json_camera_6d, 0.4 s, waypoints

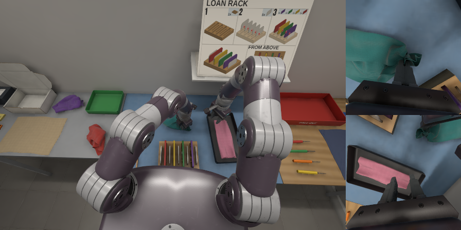R 240 21 857, 0 53 84, -58 -69 43, 34. L 65 76 964, 0 53 85, 58 69 -43, 3. Base. Head 5 57. Camera 1676, 0 -54 -84
{"right": {"position": [0.240, 0.021, 0.857], "rotation": [-0.814, 0.490, -0.314, -0.581, -0.689, 0.433], "gripper": 0.034}, "left": {"position": [0.065, 0.076, 0.964], "rotation": [0.816, -0.489, 0.308, 0.578, 0.692, -0.433], "gripper": 0.003}, "base": [0.000, 0.000, 0.000], "head": [0.080, 0.998]}

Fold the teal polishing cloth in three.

{"right": {"position": [0.241, 0.021, 0.857], "rotation": [-0.814, 0.489, -0.313, -0.581, -0.689, 0.434], "gripper": 0.034}, "left": {"position": [0.065, 0.074, 0.960], "rotation": [0.816, -0.488, 0.309, 0.577, 0.692, -0.434], "gripper": 0.018}, "base": [0.000, 0.000, 0.000], "head": [0.081, 0.998]}
